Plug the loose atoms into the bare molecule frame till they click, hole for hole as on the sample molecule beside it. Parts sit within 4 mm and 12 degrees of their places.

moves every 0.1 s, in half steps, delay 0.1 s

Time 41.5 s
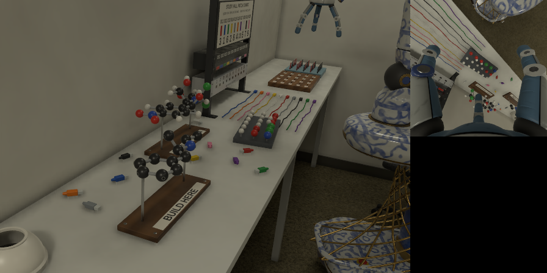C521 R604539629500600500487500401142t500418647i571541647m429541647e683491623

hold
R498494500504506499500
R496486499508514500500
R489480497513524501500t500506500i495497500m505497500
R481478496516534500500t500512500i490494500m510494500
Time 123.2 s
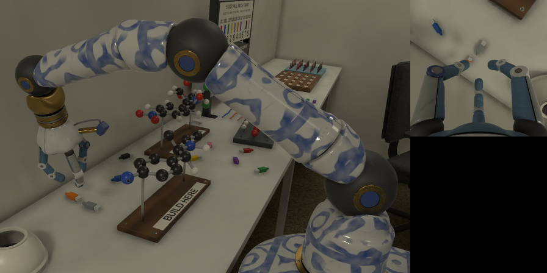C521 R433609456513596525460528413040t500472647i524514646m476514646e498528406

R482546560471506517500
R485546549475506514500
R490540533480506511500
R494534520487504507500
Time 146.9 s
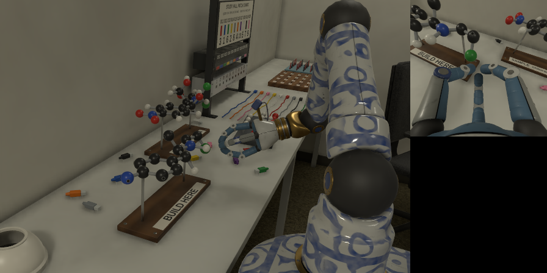C521 R520606506408538499514538591016t500482645i514507644m487508644e570519461

R503488514524496461500t500498501
R503488512526496461500i501501501
R502488510526496461500
R502490510523496459500
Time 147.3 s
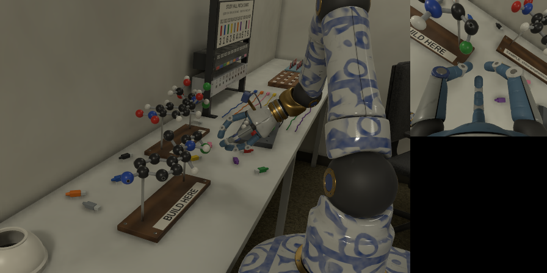C521 R521604509423563506519515597026t500479646i518510647m482511646e564509450

R501490512523496459500m499500500
R501488514523498459500
R501488514521498460500
R499488515521498460500
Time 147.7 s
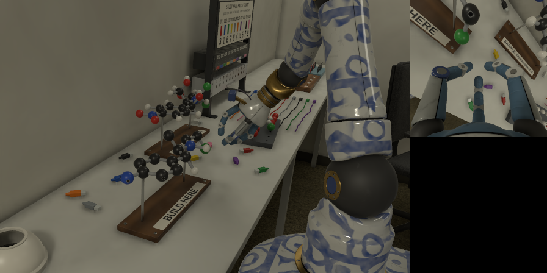C521 R523603512445582517518492598027t500479647i518511647m481511646e558502439

R500488516521498458500
R500488516519500458500
R502490518517502461500
R503490520515502468500
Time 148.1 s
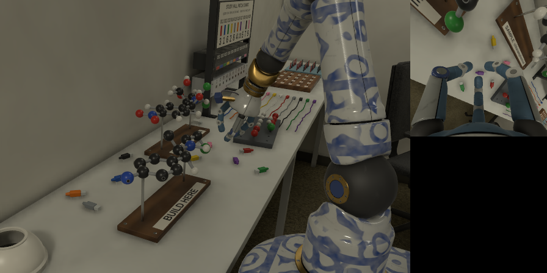C521 R524601516471591529511473596027t500479647i518511647m481511646e552499432

R505490519510502475500
R505496513506502482500
hold
R500500502501500498500
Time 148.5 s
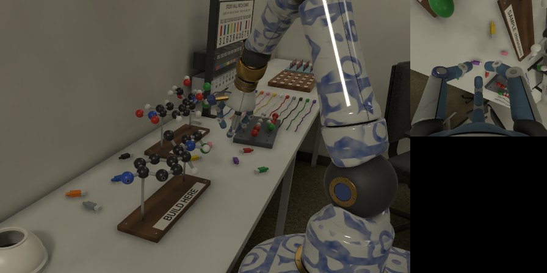C521 R525599520487592536507465593027t500479647i518511647m481511646e545500429

hold
hold
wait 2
R501502498
hold
